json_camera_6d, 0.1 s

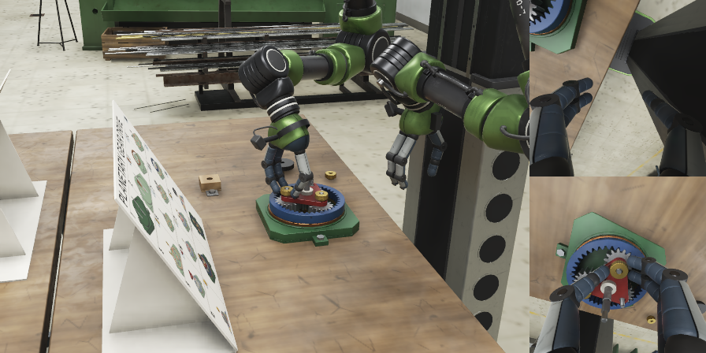R 46 22 1303, 0 91 41, -68 -30 67, 25, tips 0 -20 145, 12 21 147, -12 22 147. L 292 -5 1271, 0 92 40, 83 -23 51, 70, tips 0 44 146, 12 -42 147, -12 -44 146. Base. Camera 622, 0 -91 -41
{"right": {"position": [0.046, 0.022, 1.303], "rotation": [-0.737, 0.277, -0.617, -0.676, -0.300, 0.673], "gripper": 0.025, "thumb": [0.000, -0.020, 0.145], "index": [0.012, 0.021, 0.147], "middle": [-0.012, 0.022, 0.147]}, "left": {"position": [0.292, -0.005, 1.271], "rotation": [-0.558, -0.332, 0.760, 0.830, -0.228, 0.509], "gripper": 0.070, "thumb": [0.000, 0.044, 0.146], "index": [0.012, -0.042, 0.147], "middle": [-0.012, -0.044, 0.146]}, "base": [0.000, 0.000, 0.000]}

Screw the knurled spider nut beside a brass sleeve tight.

{"right": {"position": [0.046, 0.023, 1.303], "rotation": [-0.737, 0.276, -0.617, -0.676, -0.301, 0.673], "gripper": 0.015, "thumb": [0.000, -0.016, 0.146], "index": [0.012, 0.016, 0.147], "middle": [-0.012, 0.017, 0.147]}, "left": {"position": [0.292, -0.005, 1.271], "rotation": [-0.558, -0.332, 0.760, 0.830, -0.228, 0.509], "gripper": 0.070, "thumb": [0.000, 0.043, 0.146], "index": [0.012, -0.043, 0.147], "middle": [-0.012, -0.044, 0.146]}, "base": [0.000, 0.000, 0.000]}
